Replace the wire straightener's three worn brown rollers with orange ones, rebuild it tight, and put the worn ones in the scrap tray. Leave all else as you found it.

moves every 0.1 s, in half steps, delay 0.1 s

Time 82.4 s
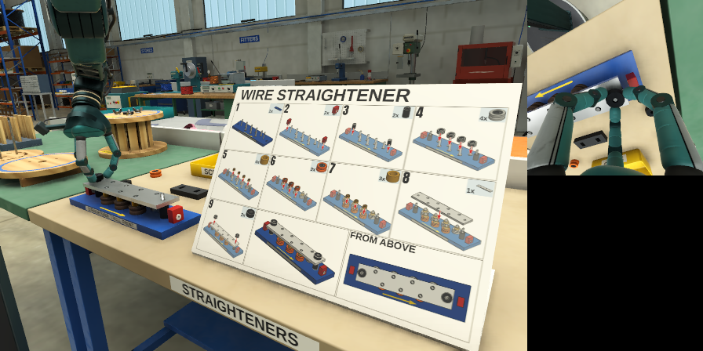C516 R394555463500600501503499600027t500478652i519511653m481511653e418472424

R500500500500440500500t500512494i482490491m516491491
R500500500500410500500t500522488i471483482m527484482
R500498500500392500500t500523487i470483480m528484481e467498486
R498498500500384500500t500523487i469482479m529484480
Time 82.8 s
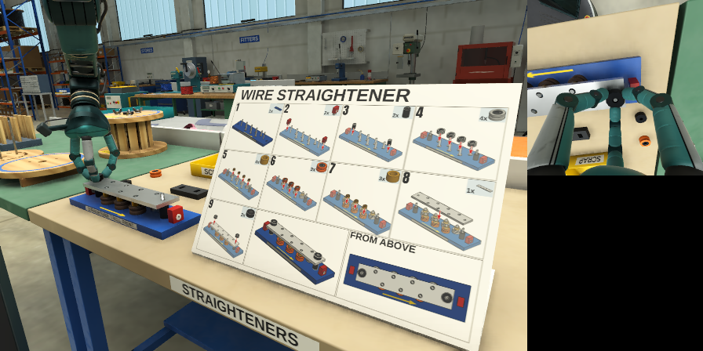C516 R394555463499600501467499594023t500480652i518510652m484509652e413465427

R498498500502382500500t500526485i467481475m532482476
R500498500502380500500t500529482i464479471m535480472
R500498498502380500500t500530481i463478469m536479470
R500498498502380498500
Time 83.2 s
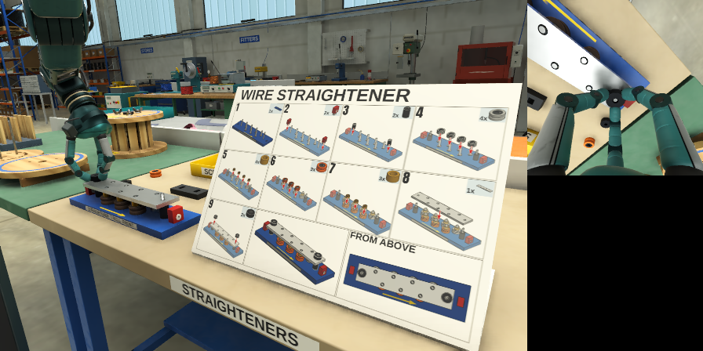C516 R394555464498600500408498539022t500481651i517510652m484509651e411477416

R500498498502382498500
R500498498500380498500
R500498498500380500500
R500498498500380500500
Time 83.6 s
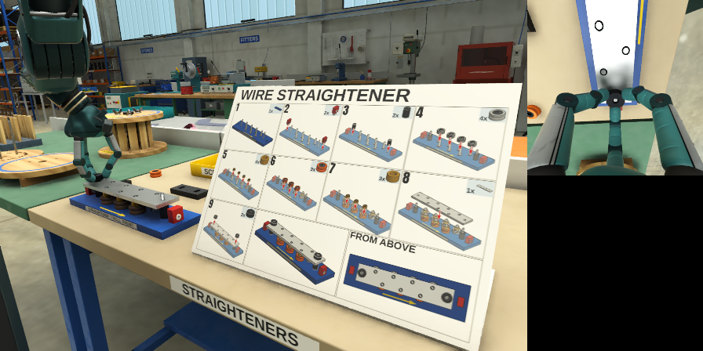C516 R394555464499600499410499457022t500481651i517510652m484509651e415489402

R502498498502380500500
R502498496502380502500
R502498498500384502500
R502498498500398502500
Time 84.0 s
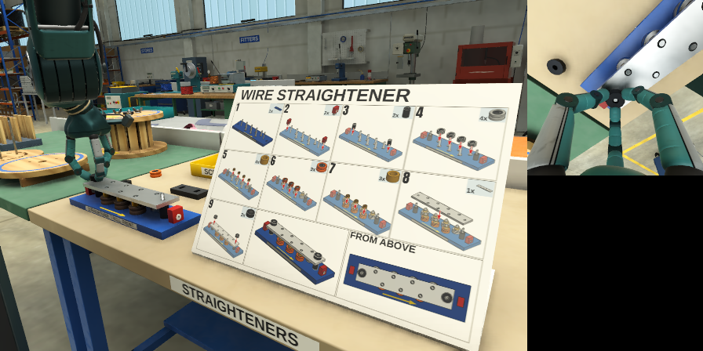C516 R394555463500600499472499404022t500481651i517510652m484509651e424497391

R502498498502418502500
R502498498502452502500
R502498500
hold
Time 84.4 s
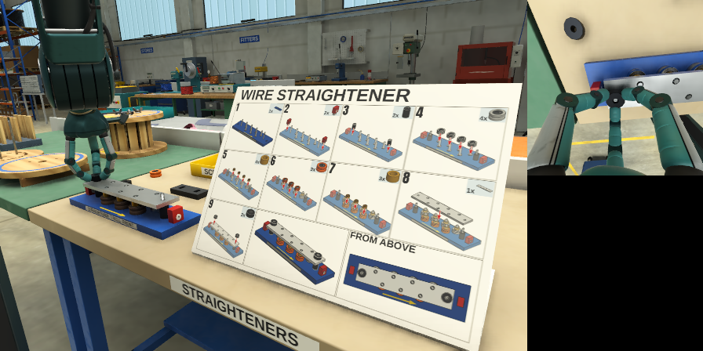C516 R394555463501600500529499404022t500481651i517510652m484509651e429499388

hold
Rt500516492i479488487m521488487
R502498500498506502500t500499500i499500500m501500500
R502498500498532502500i501500500m499500500
R502498500500562500500t500499500i501501500m499500500
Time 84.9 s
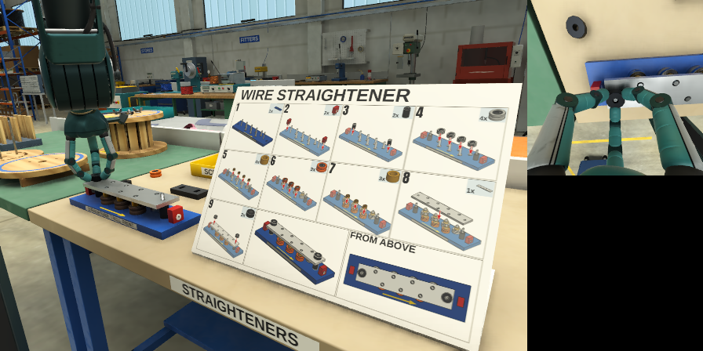C516 R394555463501600500529499404024t500480651i518510652m483510652e429499388

R500500498500590500500t500499499i501501499m500500499
R500502500500608500500t500498499i502501499m499500499
R500502500500618500500t500497499i503502500m498501499
R500500502500620500500t500497500
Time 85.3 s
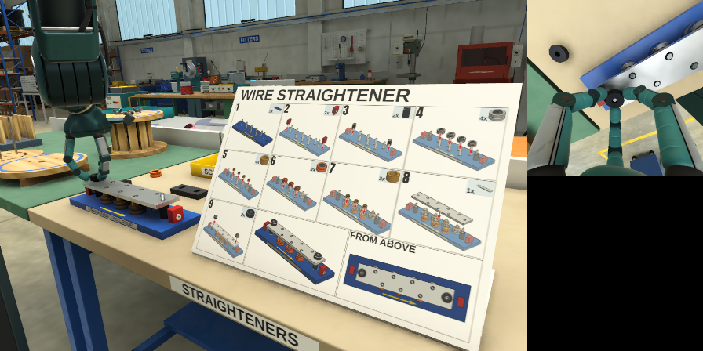C516 R394555463500600499473499404029t500477651i520511652m480512652e425497391

R498498502500620500500t500499501
R500498502498620500500m498501501
R500500500498620500500t500499501i501501501
R500500500498620500500m498501501
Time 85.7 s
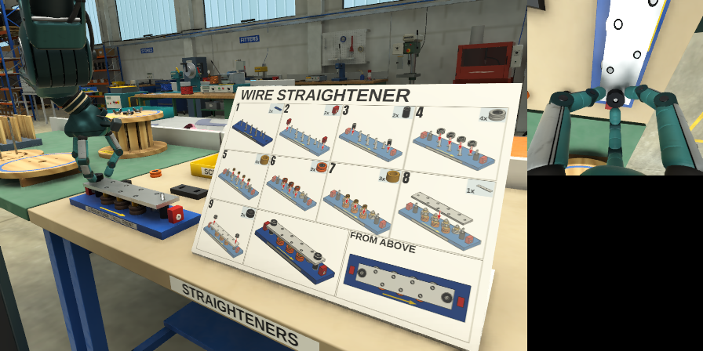C516 R394555464498600500410499456033t500475652i522513652m478512652e416490401

R500498500498620500500i501501500
R500498500498618500500t500498501
R500498500498618500500
R500498500498618500500t500499500
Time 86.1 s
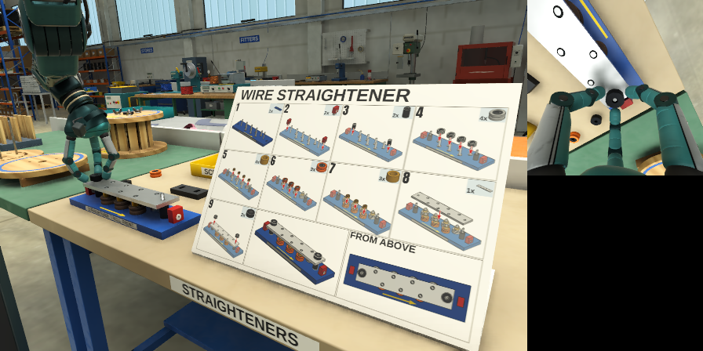C516 R394555463499600501407499537036t500474652i523513652m477513652e411477416

R502498502500620500500
R502500500500620500500
R502500500500620502500
R502500498500620502500
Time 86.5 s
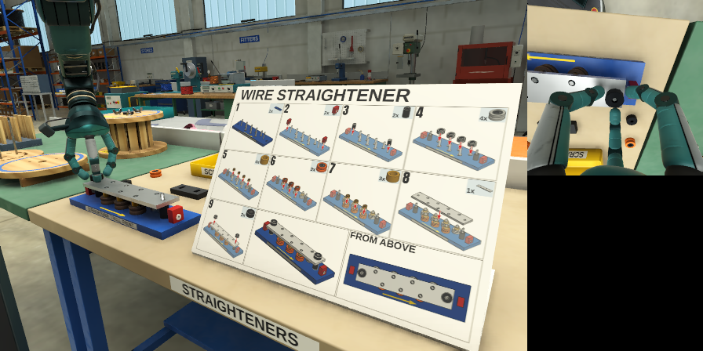C516 R394555464500600501466499594037t500473652i523513652m477513652e412467426

R502500498500620502500
R500500500502620502500
R500502500502620502500
R500502500502618502500
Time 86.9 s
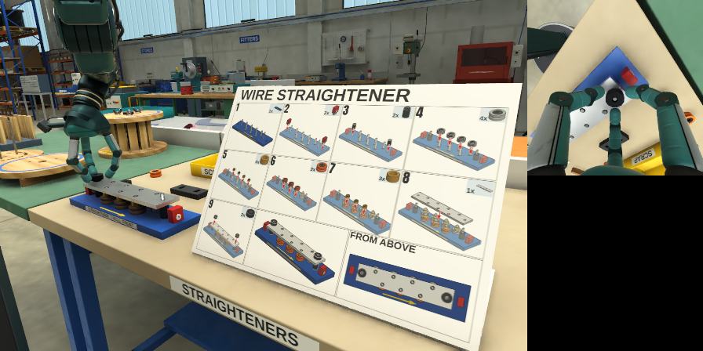C516 R394555464501600501547499588037t500473652i523513652m477513652e423480418

R500500500500618502500
R500500498500620500500
R500500498502620500500
R500502498502620500500
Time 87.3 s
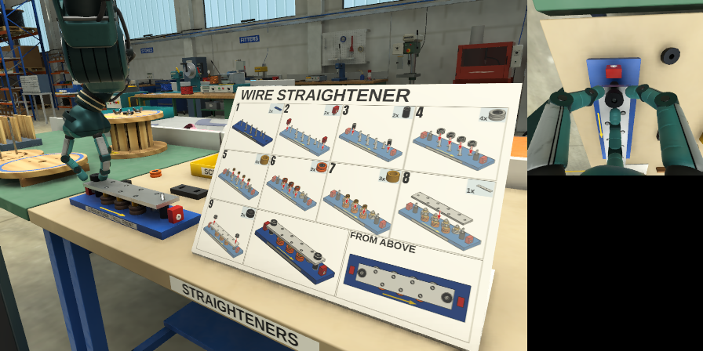C516 R394555464501600500597499524037t500473652i523513652m477513652e430492405

R500500498502620500500
R500500500502616500500
R498500500502600500500
R500500502502580500500
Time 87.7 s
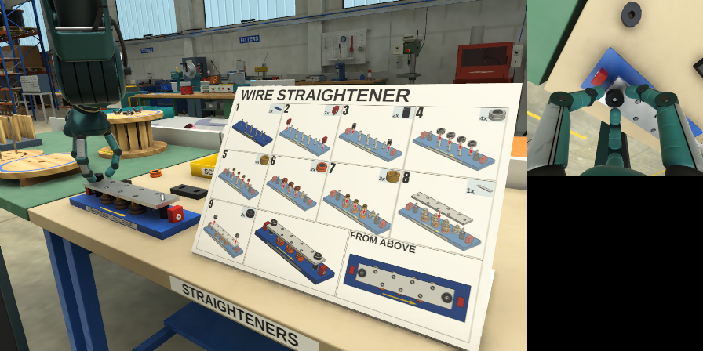C516 R394555463501600499583499444037t500473652i523513652m477513652e431498392

R500500500502548498500
hold
hold
R500500500500500500500
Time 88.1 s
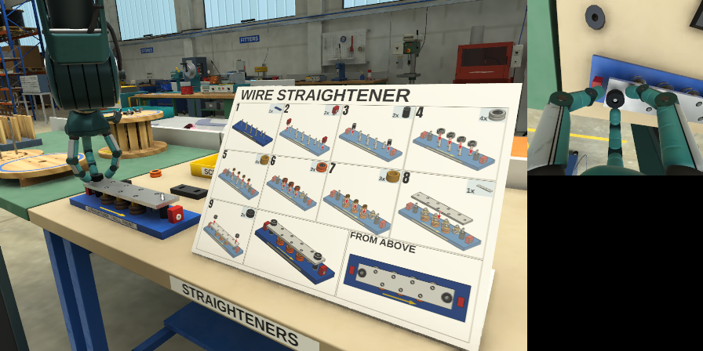C516 R394555464501600500556499417037t500473652i523513652m477513652e430499389

hold
Rt500502500i498499500m502499500
Rt500504500i496498500m504497500
R500502498t500504500
R500502498498498500500t500504500i496498500m505497500
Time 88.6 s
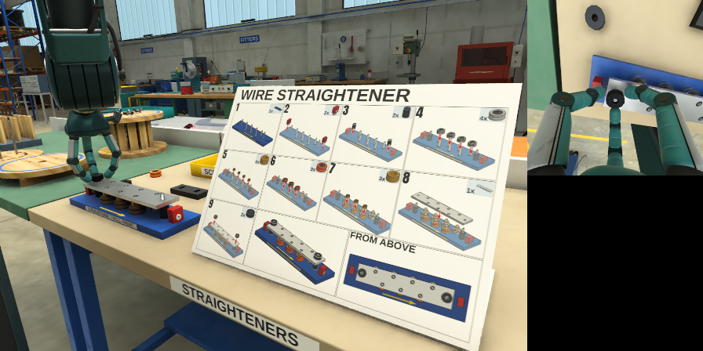C516 R394555464501600500556499417032t500476652i521512652m479512653e430499389

Rt500504500i496498500m505497500
R500500500500498500500t500504500i496498500m505497500
R500500500500494500500t500503498i496497498m506497497
R500500500500470500500t500512494i485491491m517490490
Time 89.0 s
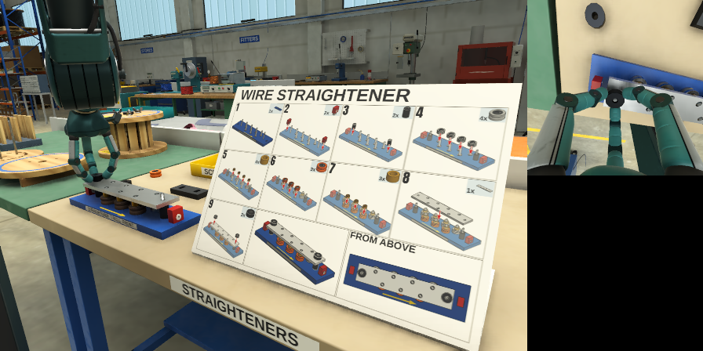C516 R394555463501600499557499418026t500479653i519511653m482510654e430499389

R502500500500440500500t500520490i475486484m525485483
R502498502500412500500t500516493i480489489m520488488
R502498502500392500500t500517492i480488488m521488487
R502498500500382502500t500518491i477487486m524486485
